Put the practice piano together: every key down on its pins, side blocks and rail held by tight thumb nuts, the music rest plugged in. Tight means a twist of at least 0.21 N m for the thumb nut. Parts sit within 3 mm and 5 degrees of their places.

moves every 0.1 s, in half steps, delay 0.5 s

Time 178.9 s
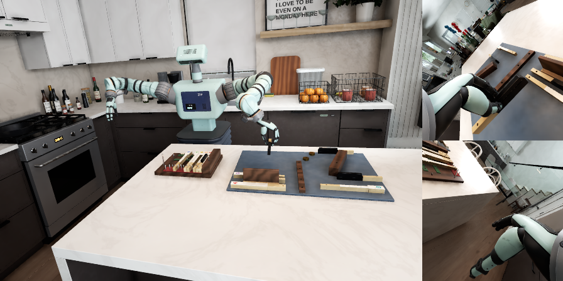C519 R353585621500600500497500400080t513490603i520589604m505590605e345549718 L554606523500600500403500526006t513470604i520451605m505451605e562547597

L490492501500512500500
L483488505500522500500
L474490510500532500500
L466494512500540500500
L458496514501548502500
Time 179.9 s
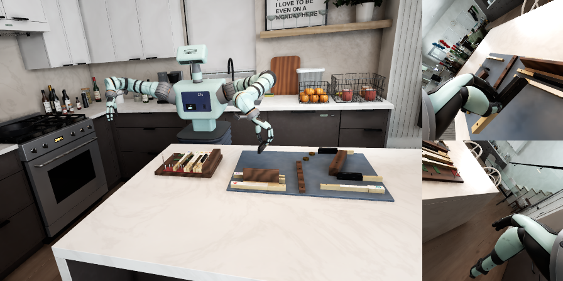C519 R353585622500600500497500400080t513490603i520589604m505590605e345549718 L545603526500600500418500557006t513470604i520451605m506451605e568545601

L450496514501556502500
L450496514501558502500
L449498513499558502500
L449498513499556502500e502502501
L450496514501556502500
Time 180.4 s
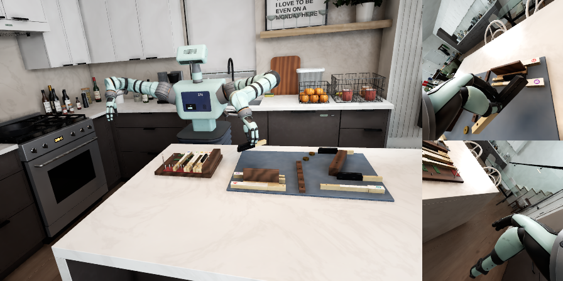C519 R353585622500600500497500400080t513490603i520589604m505590605e345549718 L531603529499600500458500591006t513470604i520451605m506451605e573547604

L450496514501558502500
L449498513499556502500
L451498512499556502500
L451498512501558502500
L449496513501558502500
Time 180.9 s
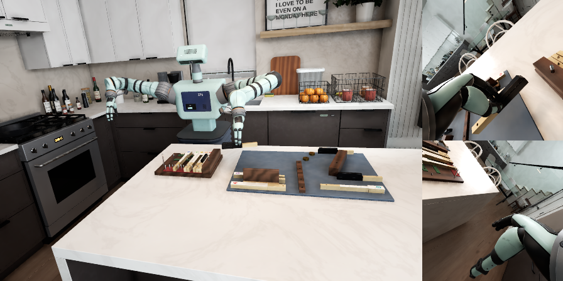C519 R353585622500600500497500400080t513490603i520589604m505590605e345549718 L517603533499600500511500599006t513470604i520451605m506451605e575548606

L449496513499556502500
L450498514499556502500
L450498514500556500500
L452498514500556500500
L452498514499556502500
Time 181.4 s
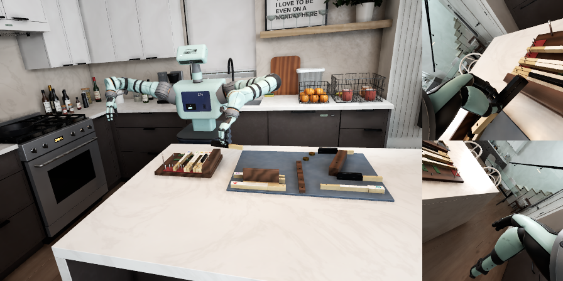C519 R353585622500600500497500400080t513490603i520589604m505590605e345549718 L503603536499600501561500579006t513470604i520451605m506451605e573551603

L449498513499558502500
L449502513498558501500e446524470
L450506514498556501500e439522470
L452514514498554501500e436526473
L456524513498550501500e435530477
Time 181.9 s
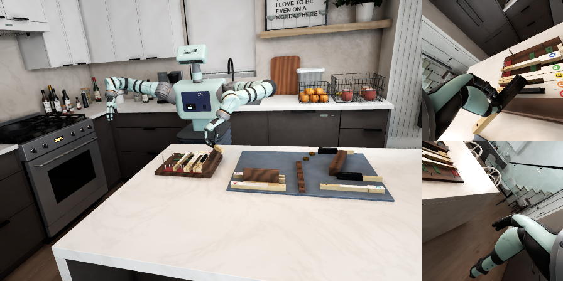C519 R353585622500600500497500400080t513490603i520589604m505590605e345549718 L489603539498600501593501537006t513470604i520451605m506451605e565558596

L463534511498542501500e441530482
L474540510498532501500
L485536506500518500500
L497526503500506500500
L501512502
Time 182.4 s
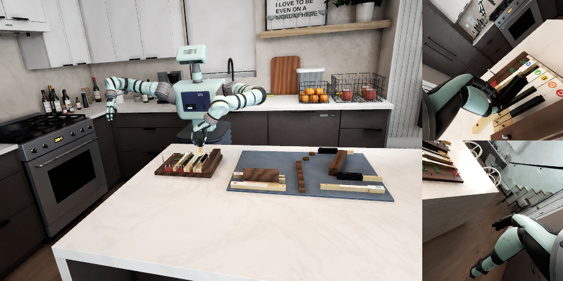C519 R353585622500600500497500400080t513490603i520589604m505590605e345549718 L475607542498600501599502485006t513470604i520451605m506452605e549565589

hold
L503496503
hold
hold
hold
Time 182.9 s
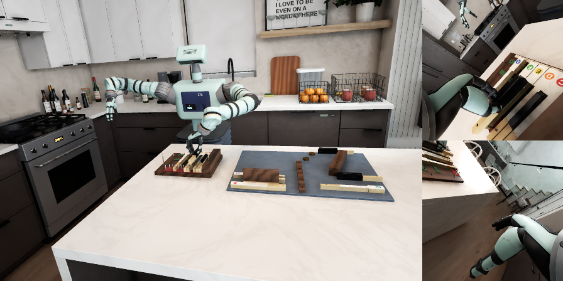C519 R353585622500600500497500400080t513490603i520589604m505590605e345549718 L471616543498600501595503470006t513470604i520451605m506452605e542570587

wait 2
L504496501
L504496501500502500500
hold
L502498501
hold
L503500503
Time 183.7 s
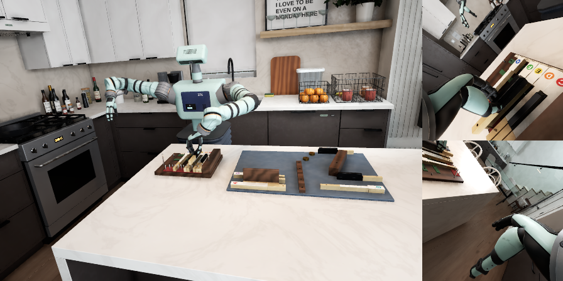C519 R353585622500600500497500400080t513490603i520589604m505590605e345549718 L471616543498600501595502470006t513470604i520451605m506452605e542570587

L504506505497498497500
L504510505
L503506503
hold
hold
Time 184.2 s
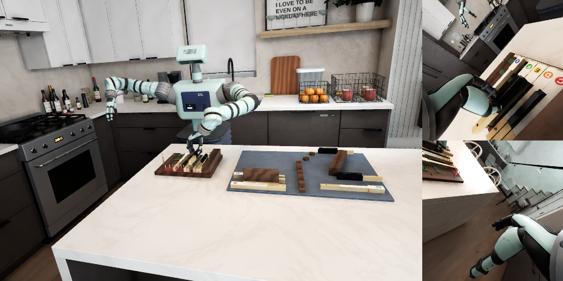C519 R353585622500600500497500400080t513490603i520589604m505590605e345549718 L471616543498600501595502469006t513470604i520451605m506452605e542571587

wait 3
L501498502501498502500
L501500502
L502502501
L502504501
L501506504
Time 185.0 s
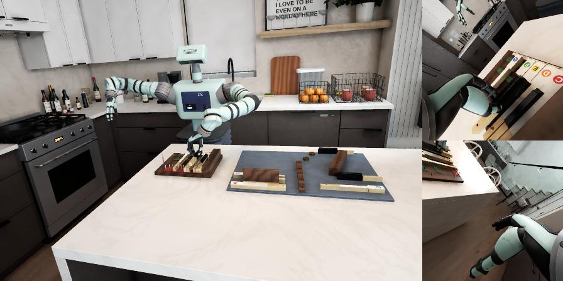C519 R353585622500600500497500400080t513490603i520589604m505590605e345549718 L472618543499600500595501470006t513470604i520451605m506452605e543571587

hold
hold
L502496501
hold
hold
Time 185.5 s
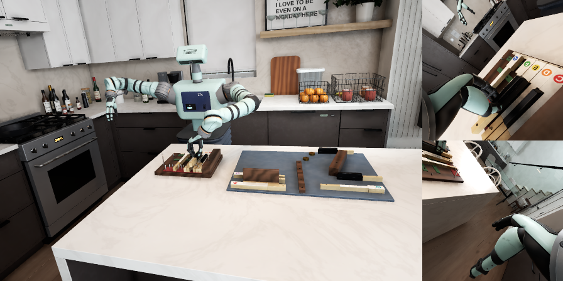C519 R353585622500600500497500400080t513490603i520589604m505590605e345549718 L471620543499600500596501471006t513470604i520451605m506452605e543572587

L502494499506500500500
L501494498513498501500
L502500499
L502506501t501492498m499506498e491516498
L503506503e496518501
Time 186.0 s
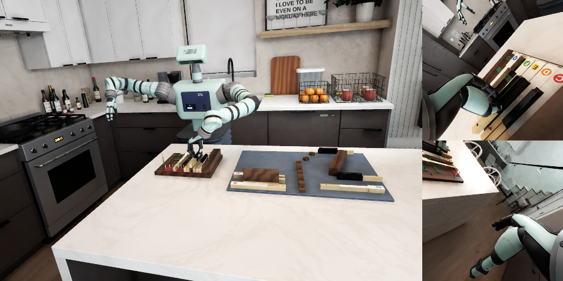C519 R353585622500600500497500400080t513490603i520589604m505590605e345549718 L471620543499600500596501471006t513470604i520451605m506452605e543572587

L503508503498500501500
L503508503494500502500
L501506504494500502500
L502506506494500502500
L503506503494500502500
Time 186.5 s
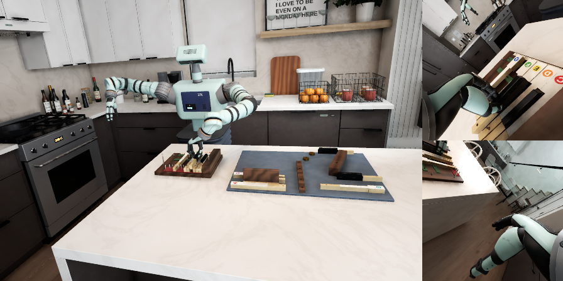C519 R352585622500600500497500400080t513490603i520589604m505590605e345549718 L471621543498600506596503472006t513470605i520451605m506452605e540575587

hold
hold
hold
hold
hold
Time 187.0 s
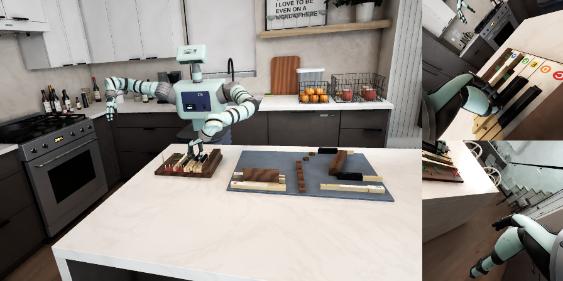C519 R353585622500600500497500400080t513490603i520589604m505590605e345549718 L471624543497600501596503471006t513471605i520451605m505452605e543576588

L503500503
L503502503
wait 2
L502500501t500495499i500502500m500502499
Lt501500500i500501500m500501500
Lt500501500i500499500m500499500
Lt500502500i500498500m500498500
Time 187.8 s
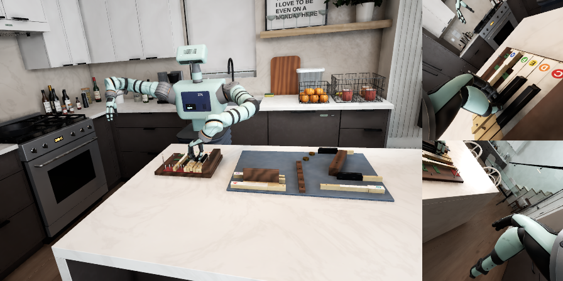C519 R353585622500600500497500400080t513490603i520589604m505590605e345549718 L471624543497600500596503471006t513471605i520451605m505452605e543577588

Lt500503500i500497500m500498500
Lt500504500i500497500m500497500
Lt500506500i500497499m500497499
Lt500507500
Lt500507501i500499500
Lm500499500
Lt500505501
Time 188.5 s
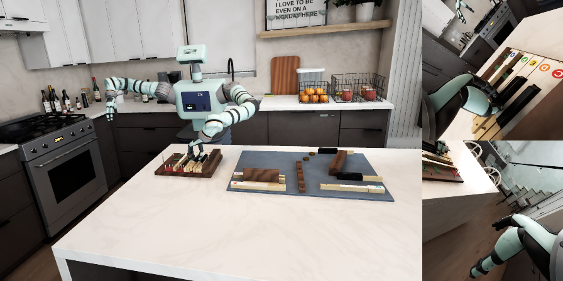C519 R352585622500600500497500400080t513490603i520589604m505590605e345549718 L471624543497600500596503471010t513471604i520448606m506449606e543577588

hold
hold
L502482501t500504501
L502462501
L502446501t500500501
L503440503t500497500
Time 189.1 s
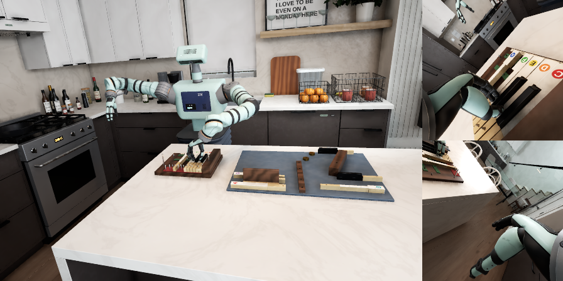C519 R352585622500600500497500400080t513490603i520589604m505590605e345549718 L471624543497600500596503471018t513476604i520446605m506446605e543577588

L501442504t500496499
L502454501
L502472501
hold
L501496502m500499501
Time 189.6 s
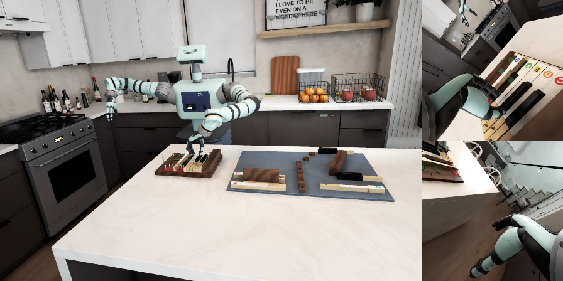C519 R353585622500600500497500400080t513490603i520589604m505590605e345549718 L472614543497600500596503471020t513479605i520446605m506446605e544572587

hold
hold
hold
B500502500
B500509500
B500519500
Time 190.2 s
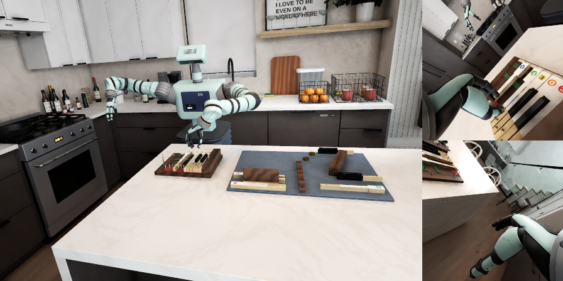C519 R353585622500600500497500400080t513490603i520589604m505590605e345549718 L471608543497600500596503471017t513476604i520446605m506445605e543569587

B500528500
B500537500
B500546500
B500553499
B500558499
B500563500
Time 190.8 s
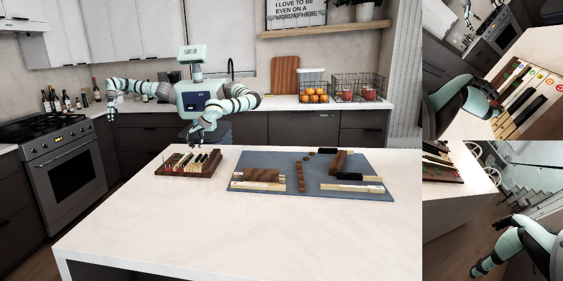C519 R357585621500600500497500400080t513490603i520589604m505590605e352549716 L476608542498600500596502471018t513476604i520446605m506445606e551569585

B499566500
B499568500
B500568500
B500567500
B500564499
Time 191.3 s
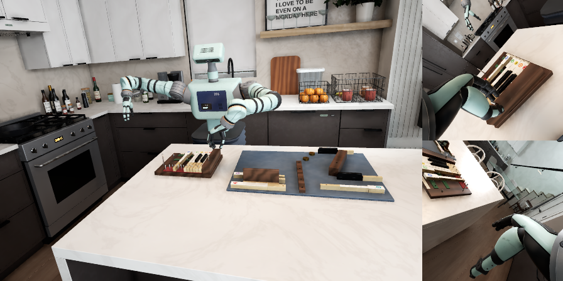C519 R384585613500600500497500400080t513490603i520589604m505590605e381549708 L503608534497600500596503471018t513476604i520446605m506445606e579569577

B500560499
B500554500
B499547500
B499540500
B500532500
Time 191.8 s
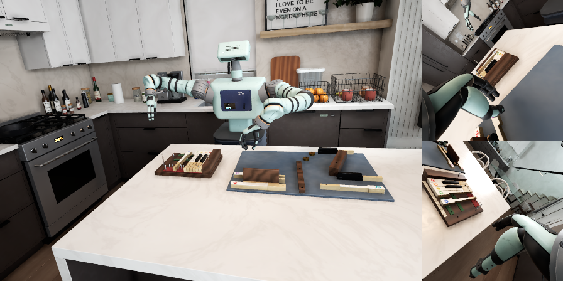C519 R420584603500600500497500400080t513490603i520589604m505590605e416549698 L539608524497600500596503471018t513476604i520446605m506445606e614569566

B500522500
B500512500
hold
hold
hold
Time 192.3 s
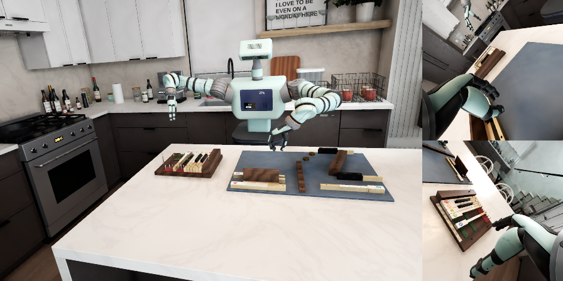C519 R446584596499600500497500400080t513490603i520589604m505590605e440549692 L565608516497600500596503471018t513476604i520446605m506445606e637569560

hold
hold
hold
hold
hold
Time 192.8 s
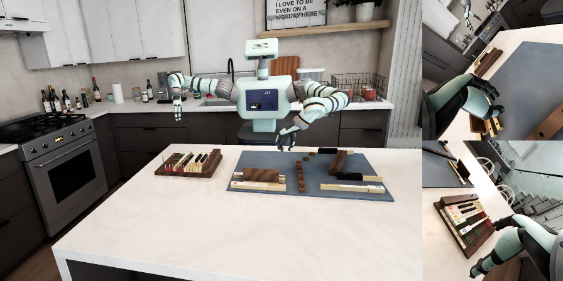C519 R449585594500600500497500400080t513490603i520589604m505590605e443549691 L568608515497600500596503471018t513476604i520446605m506445606e640569559

hold
L511492495500492500500
L525488484500480500500
L540490472500470500500
L549496463500462500500
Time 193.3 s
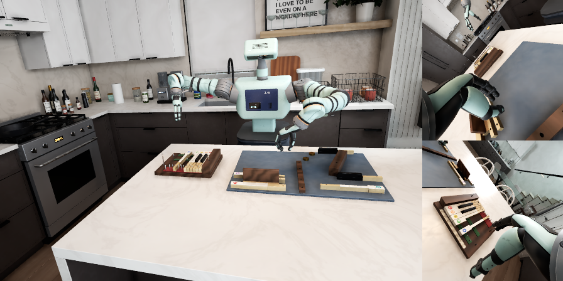C519 R450585594500600500497500400080t513490603i520589604m505590605e442549691 L568608515497600500596503471018t513476604i520446605m506445606e640569559

L558498456500454500500
L561498453500448500500
L563496450500446500500
L565496450500446500500
L565498450500446500500
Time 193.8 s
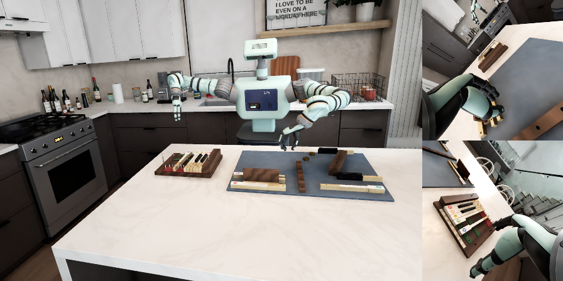C519 R449585594500600500497500400080t513490603i520589604m505590605e442549691 L574607510497600500599503488018t513476604i520446605m506445606e646568560

L563498450500446500500e517482508
L563498450499446498500
L563500450499446498500
L563506450499446498500
L563512450499446498500
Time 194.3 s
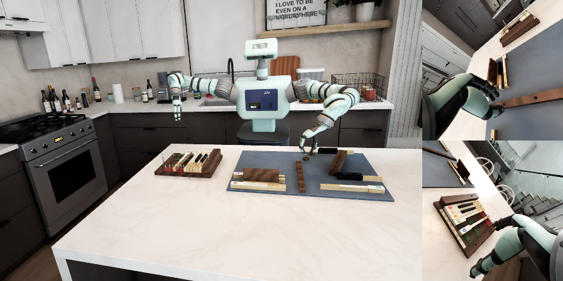C519 R449585594500600500497500400080t513490603i520589604m505590605e442549691 L590607496498600500593502537018t513476604i520446605m506445606e655565564

L562522449499446498500
L559530452499448498500
L550540458499454498500
L540546467499464498500
L526542482499478498500
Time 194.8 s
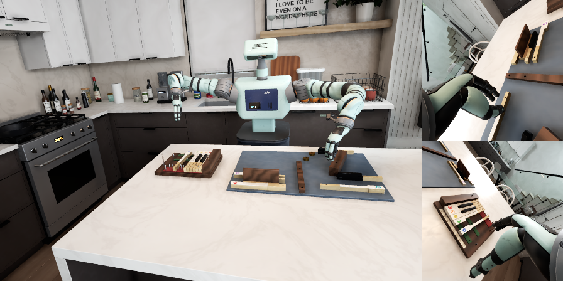C519 R449585594500600500497500400080t513490603i520589604m505590605e442549691 L608608482499600500563501578018t513476604i520446605m506445606e656562564

L510532493499490498500
L504518499499496498500
hold
hold
hold
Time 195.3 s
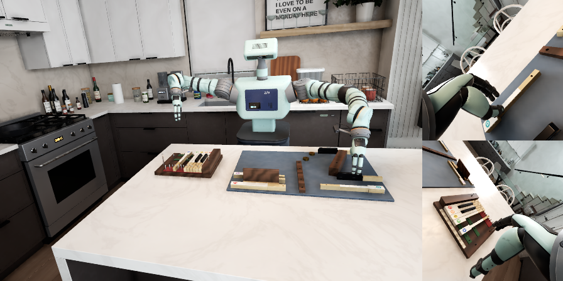C519 R449585594500600500497500400080t513490603i520589604m505590605e442549691 L621619470499600500526500596018t513476604i520446605m506445606e651567562

hold
hold
hold
L499498504
hold
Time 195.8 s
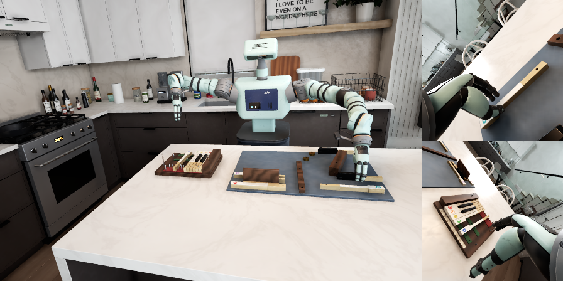C519 R449585594500600500497500400080t513490603i520589604m505590605e442549691 L622623469500600500523500597018t513476604i520446605m506445606e650568562

hold
L501496504
hold
L501498502
L495508497
L488518495500502500500
L488524495
L493524496498502501500
L498524499
L499520502
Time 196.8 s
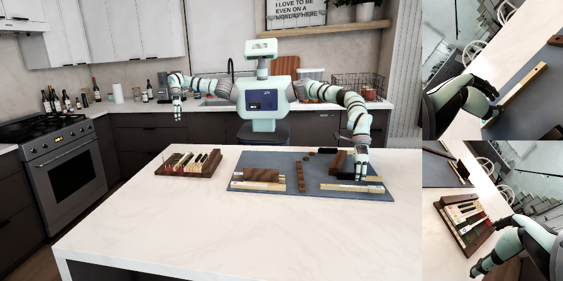C519 R450585594500600500497500400080t513490603i520589604m505590605e442549691 L622623469500600500523500597018t513476604i520446605m506445606e649569561

L501510504
hold
hold
hold
Lt500496500i500505500m500506500
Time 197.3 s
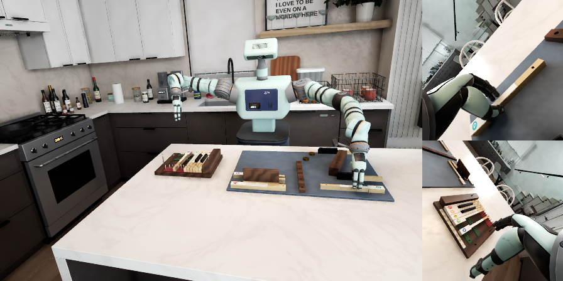C519 R449585594500600500497500400080t513490603i520589604m505590605e442549691 L619630468500600500525500597018t513476604i520446605m506445606e645574560

hold
Lt500496500i500505500m500506500
Lt500496500i500506500m500506499
Lt500499500i500501500m500502499
Lt500495498i500502498m500503498
Lt501490497i499503498m499504498
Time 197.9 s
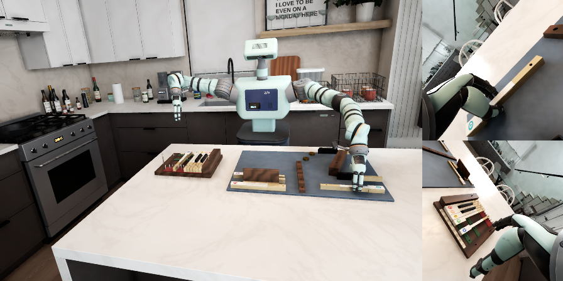C519 R449585594500600500497500400080t513490603i520589604m505590605e442549691 L619631468500600500525500597012t513473604i520449606m506449606e645574560

Lt501488496i499505498m499505498
hold
hold
L501486504i499506498
L501474504
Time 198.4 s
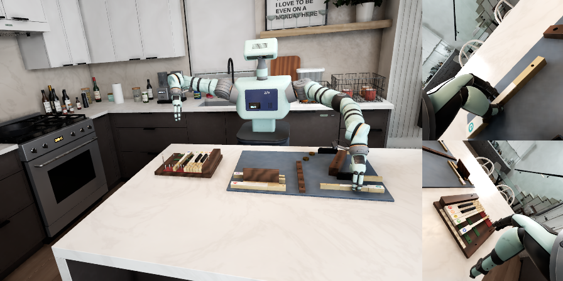C519 R449585594500600500497500400080t513490603i520589604m505590605e442549691 L619631468500600500525500597009t513473604i520451605m506451605e645574560

L501462504e501476498
L501452504
L501442504
L501436504
L501438502
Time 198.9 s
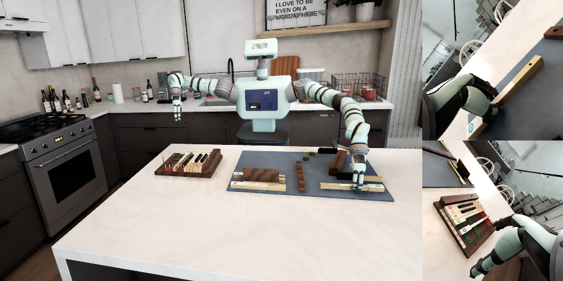C519 R449585594500600500497500400080t513490603i520589604m505590605e442549691 L619629468500600500525500597008t513472604i520451605m505451606e645573560

L502444501
L501454504
L501464504
L501478502
hold
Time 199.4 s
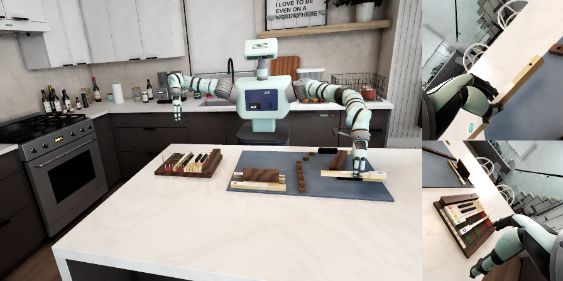C519 R450585594500600500497500400080t513490603i520589604m505590605e442549691 L619615468500600499525501597008t513472604i520451605m505451606e647565561

L501496504
hold
hold
hold
B499496500
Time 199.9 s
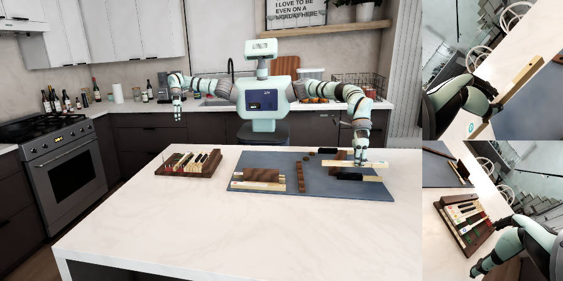C519 R449585594500600500497500400080t513490603i520589604m505590605e442549691 L619607468500600500525500597008t513472604i520451605m505451606e647561561

B498488500
B497480500
B496472500
B495465500
B493457500
B492451500
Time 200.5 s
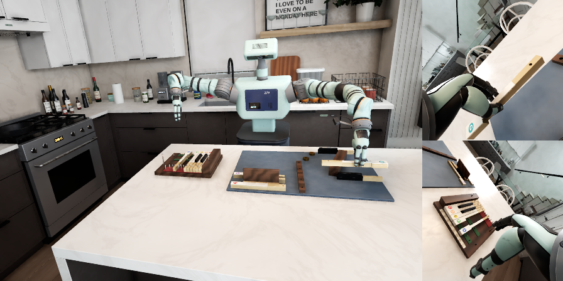C519 R449584595499600500497500400080t513490603i520589604m505590605e440549692 L619608468499600500525500597008t513472604i520451605m505451606e645561562

B492445501
B491440501
B490437500
B490434500
B489431500
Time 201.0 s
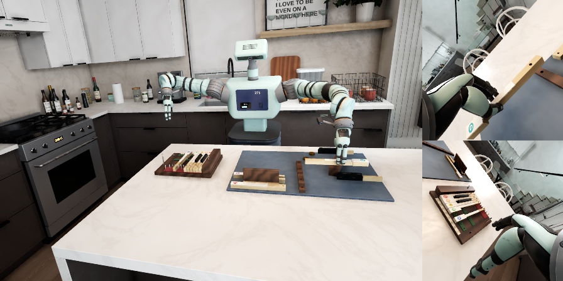C519 R432585603500600500497500400080t513490603i520589604m505590605e422549701 L601608476500600500525500597008t513472604i520451605m505451606e627561571

B489430500
B489431500
B490432500
B490434500
Lt500490497 B490437500
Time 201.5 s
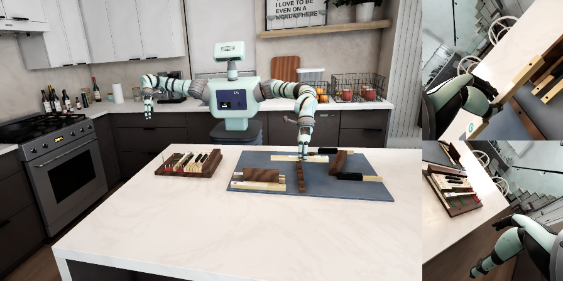C519 R400584617500600500497500400080t513490603i520589604m505590605e389549716 L570607491500600500525500597008t513472604i520451605m505451606e595561586

B491441500
B492447500
B493452500
B494459501
B494466501
